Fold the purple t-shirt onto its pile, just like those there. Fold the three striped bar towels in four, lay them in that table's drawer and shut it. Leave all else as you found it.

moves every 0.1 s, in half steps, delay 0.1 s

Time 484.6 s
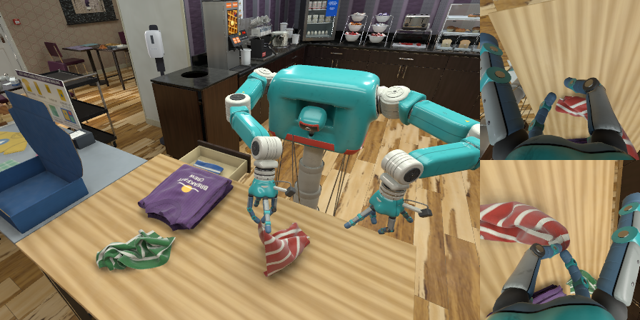C533 R513643379492591460401487491001t500495622i596500608m500509622r404500609e496592470 L600649376501600500512500401022t500518623i596500609m500482623r403500608e668594399

R484498505 L473512532500474500500
R482498506499500498500 L467516538500470500500
R482498506 L467518538500466500500
R480498505 L467520538500466500500
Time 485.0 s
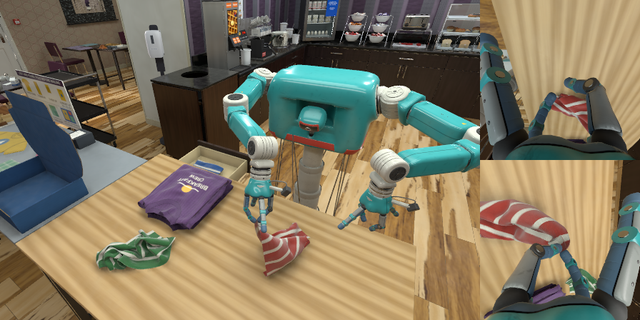C533 R509643380493591460401488492001t500495622i596500608m500509622r404500609e493592471 L593653383501600500531500405022t500518623i596500609m500482623r403500608e663597398

R481498507 L466520536500466500500
R481498507500502500500 L466522536500466500500
R481498507 L465522535500468500500
R482498506 L465524535500470500500
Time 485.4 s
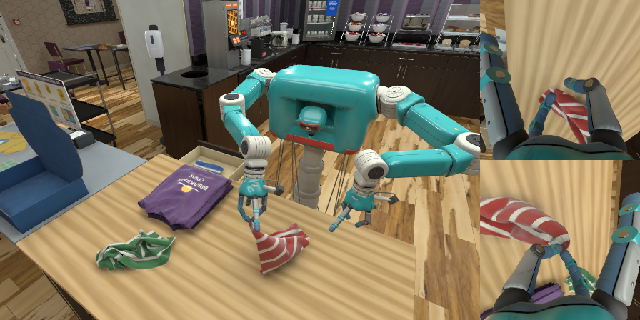C533 R504644380492591460401488492001t500495622i596500608m500509622r404500609e490592472 L586658391501600500555500416022t500518623i596500609m500482623r403500608e656601397

R482498506 L465526532498472501500
R482498506 L465526532498474501500
R482498506 L465528532500476500500
R483498507 L464530530501476502500
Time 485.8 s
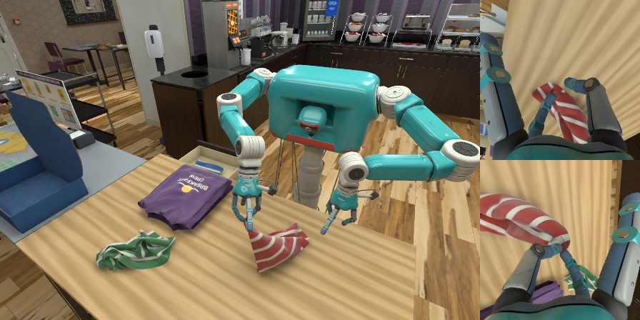C533 R500644381492591460401488492001t500495622i596500608m500509622r404500609e488592474 L578664397500600500571499429022t500518623i596500609m500482623r403500608e649607397

R483498507 L466532529501476502500
R482498506 L466532529500476500500
R484498505 L467530526500478500500
R487500505 L471526522500480500500
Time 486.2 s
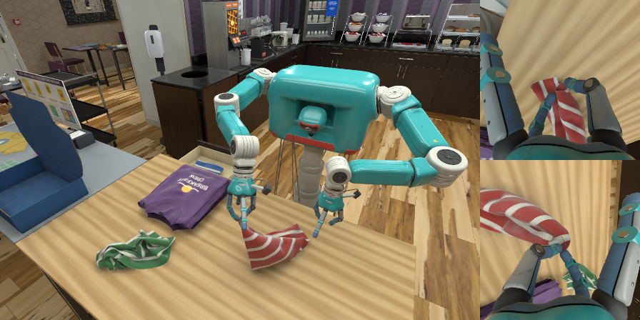C533 R496644382492591460401488492001t500495622i596500608m500509622r404500609e485593475 L570672403500600500582500443022t500518623i596500609m500482623r403500608e641613398

R491500505 L480520517500484500500
R493498504 L487514513500490500500
L493506509
L498500504498498501500
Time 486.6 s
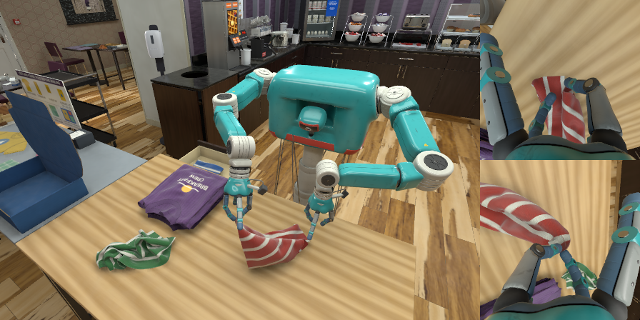C533 R494645383492591460401488492001t500495622i596500608m500509622r404500609e484593475 L566676406500600500588500452022t500518623i596500609m500482623r403500608e637616400

hold
L501498502500500500500
hold
hold
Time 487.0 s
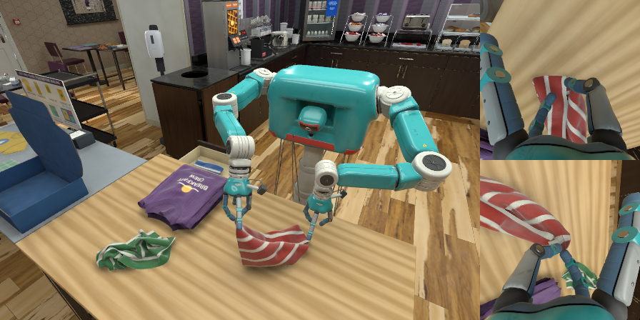C533 R494645383492591460401488492001t500495622i596500608m500509622r404500609e484593475 L565676407500600500588500452022t500518623i596500609m500482623r403500608e637616400

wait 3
L497504502498508501500t500499499
L492514502498516504500t500495498i499500501m500505498r501500501
L486522504496520505500t500499500i500500499m500501500
L485528502494524506500t500498499i499500500m500504498
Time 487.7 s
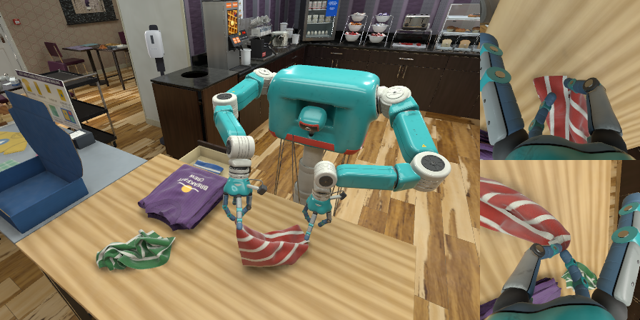C533 R494645383492591460401488492001t500495622i596500608m500509622r404500609e484593475 L564679407499600499584500445018t500515622i596500609m500484622r404500609e636618400

L485530502494528506500t500495498i496500503m500508497r503500502
L484530500494528506500t500501501i501500499m500499501r500500499
L486530499496526505500i501500500r499500499
L488530500497522502500i502500499
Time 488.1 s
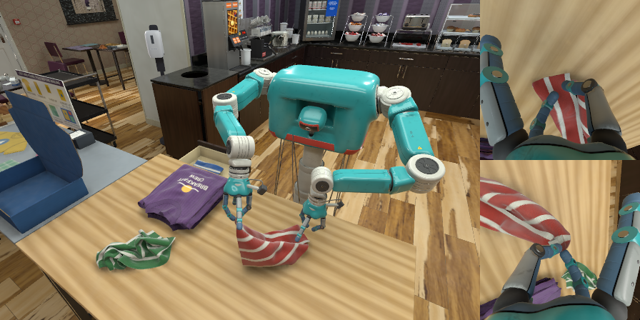C533 R494645383492591460401488492001t500495622i596500608m500509622r404500609e484593475 L560686406494600495571501430013t500514622i594500610m500487621r406500610e634620402

L488528500497516502500i501500499
L490526499497514502500t500501500
L495520499498510501500e492504502
L496512500499506503500i503500497e494500501
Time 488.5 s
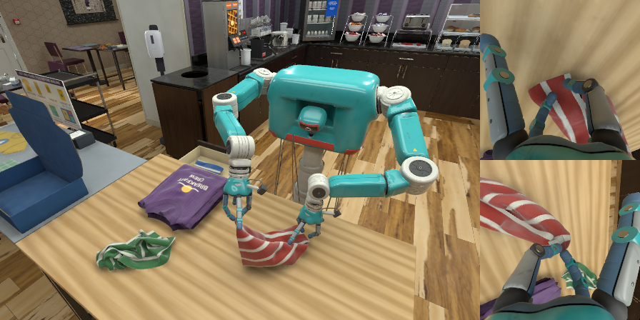C533 R494645383492591460401488492001t500495622i596500608m500509622r404500609e484593475 L558693406493600494562500421019t500516623i594500611m500484623r404500609e632623403

L498504501i503500497
L501500502500502500500
L501498502i503500497
hold
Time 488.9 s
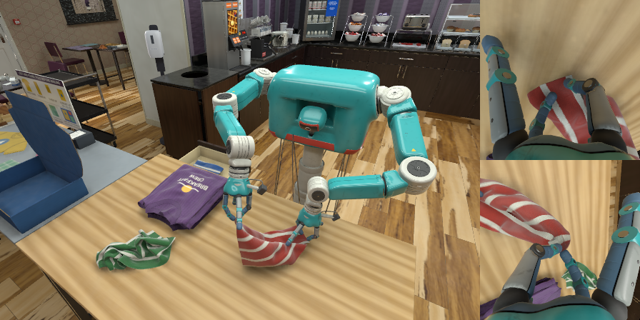C533 R494645383492591460401488492001t500495622i596500608m500509622r404500609e484593475 L558694406492600495560500420019t500517623i593500611m500484623r404500609e632622403

hold
hold
L497500499498508501500
L495502499498516501500
L496504500498516501500
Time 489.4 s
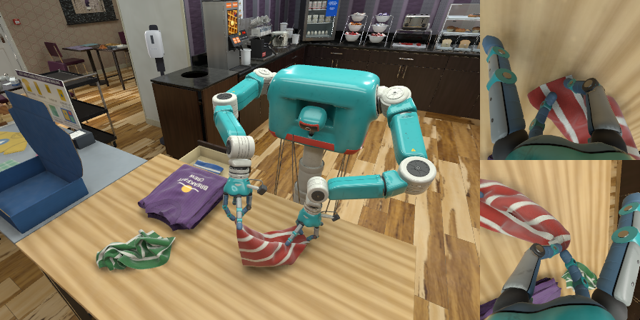C533 R494645383492591460401488492001t500495622i596500608m500509622r404500609e484593475 L557694406491599494556500417019t500517623i593500611m500484623r404500609e631622403

L498504501500512500500
L501506502
L501506502
hold
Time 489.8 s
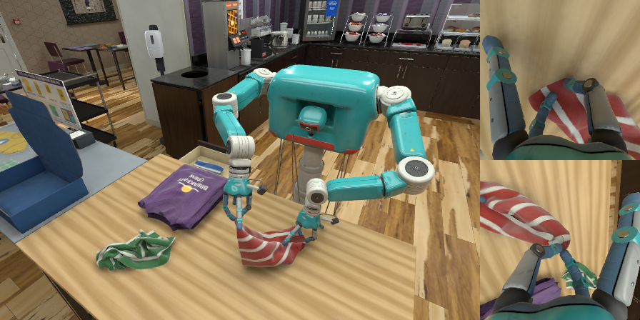C533 R494645383492591460401488492001t500495622i596500608m500509622r404500609e484593475 L556696405491599495550500414019t500517623i593500611m500484623r404500609e631623403

hold
hold
L501498502
L501500502
L500502500
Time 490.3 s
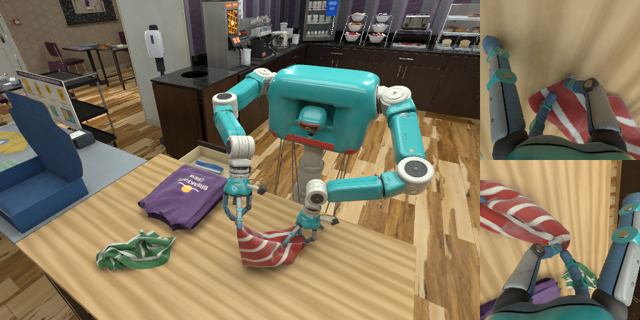C533 R494645383492591460401488492001t500495622i596500608m500509622r404500609e484593475 L556697405491599495551500414019t500517623i593500611m500484623r404500609e631623403

L500502500
L499502503
hold
L501502502m500499501
hold
hold
Lt500501501m500498501
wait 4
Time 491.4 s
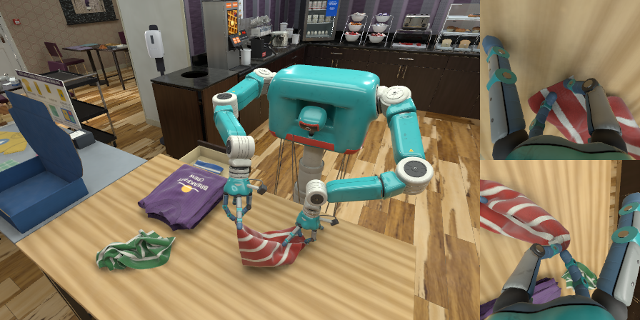C533 R494645383492591460401488492001t500495622i596500608m500509622r404500609e484593475 L556697405491599495551500414019t500516623i593500611m500484623r404500609e630623403

Lt500502501m500498501
hold
Lm500497501
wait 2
Lt500490499m500506500
Lt500487497m500509498
Lt500486496m500509498
Lt500491496m500510496
Lm500510496
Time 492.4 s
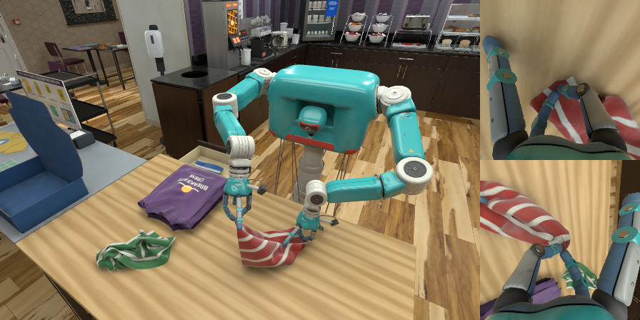C533 R494645383492591460401488492001t500495622i596500608m500509622r404500609e484593475 L556697405491599495551500414000t500502620i593500611m500492621r404500609e630624404

hold
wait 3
L503488501
L505478501
L505468501498502501500
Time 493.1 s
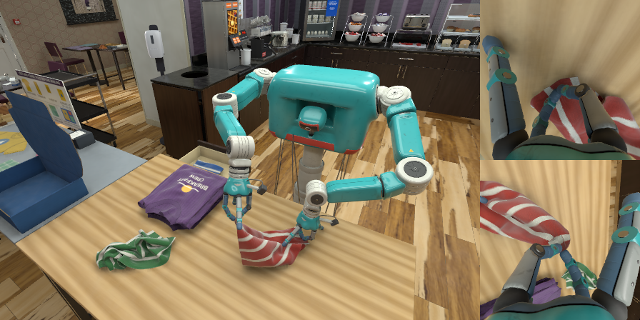C533 R494645383492591460401488492001t500495622i596500608m500509622r404500609e484593475 L557696405491599495551500414000t500503620i593500611m500494621r404500609e631623403

L507464500499502498500
L507468500501504497500
L505482501
hold
